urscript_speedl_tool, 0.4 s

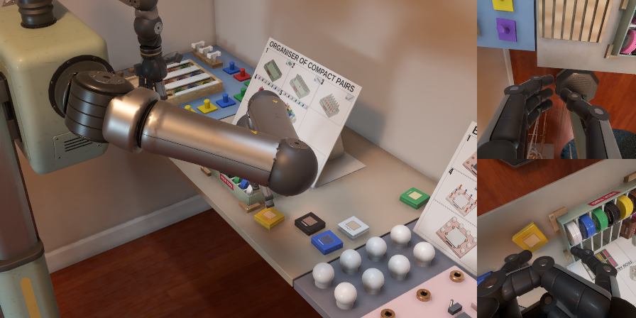R 30 934 1300, 9 93 36, -28 -33 90, 62, tips 0 -49 142, 23 -44 48, 0 31 147, -23 -45 45. L -261 853 1612, 0 100 0, 54 0 -84, 10, tips 0 15 145, 23 -13 147, 0 -13 147, -23 -13 146. Base. Camera 1020, -2 55 84, 100 3 0

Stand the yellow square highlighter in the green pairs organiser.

speedl(in_tool([0.004, -0.050, -0.012, 0.12, -0.47, -0.98]), a=5) # right
rq_move(129) # right
set_thumb([0.000, 0.000, 0.000]) # right
set_index([0.000, 0.000, 0.000]) # right
set_middle([0.000, 0.000, 0.000]) # right
set_ring([0.000, 0.000, 0.000]) # right
speedl(in_tool([0.000, 0.000, 0.000, 0.00, 0.00, 0.00]), a=5) # left
rq_move(235) # left
set_thumb([0.000, 0.000, 0.000]) # left
set_index([0.000, 0.000, 0.000]) # left
set_middle([0.000, 0.000, 0.000]) # left
set_ring([0.000, 0.000, 0.000]) # left
set_base([0.000, 0.000, 0.000])
